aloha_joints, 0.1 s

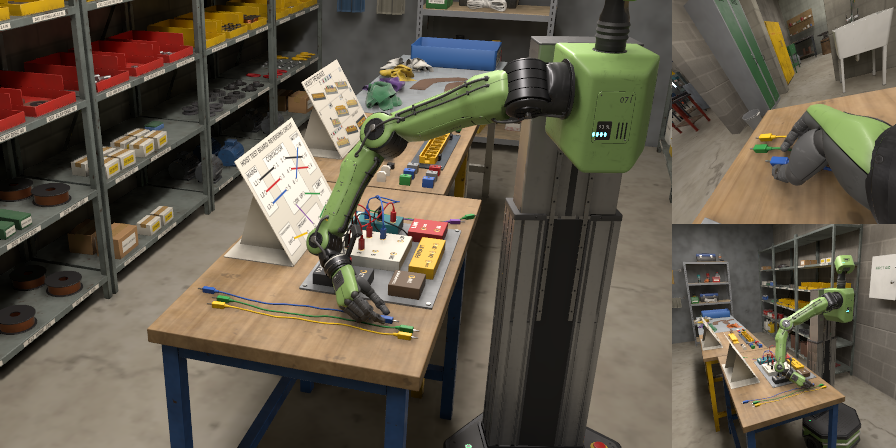R joints -50 57 61 61 104, 179 -460 819, 24 78 -58, 96 -29 0, 13, tips 15 27 124, 15 67 125, 6 44 74, -10 40 66. Torso joints 757. Base. Camera 1668 -574 1676, -92 1 -40, 0 100 1
[-0.872, 0.990, 1.073, 1.056, 1.813, 0.13, 0.015, 0.027, 0.124, 0.015, 0.067, 0.125, 0.006, 0.044, 0.074, -0.010, 0.040, 0.066, 0.757, 0.000, 0.000, 0.000]

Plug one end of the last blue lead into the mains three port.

[-0.875, 0.990, 1.081, 1.038, 1.806, 0.13, 0.015, 0.027, 0.124, 0.015, 0.066, 0.125, 0.006, 0.043, 0.074, -0.010, 0.040, 0.065, 0.756, 0.000, 0.000, 0.000]
